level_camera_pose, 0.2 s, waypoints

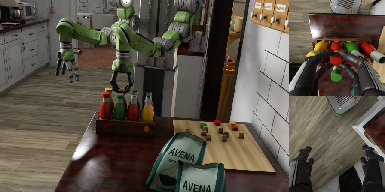R -385 440 1499, 0 100 0, 69 0 -73, 126, tips 18 -74 147, 18 74 147, -18 74 147, -18 -74 147. L -77 424 1262, 0 100 0, 100 0 -4, 10, tips 19 11 147, 18 -14 146, -18 -15 146, -18 12 146. Base. Camera 604, 2 33 94, 100 -6 0
R404610625500600500569500427126t500500500i500500500m500500500r500500500 L481606566500600500600500496010t500500500i500500500m500500500r500500500 B500500500

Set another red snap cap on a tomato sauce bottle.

L481607566500600500600500496010t500501500i500499500m500499500r500501500
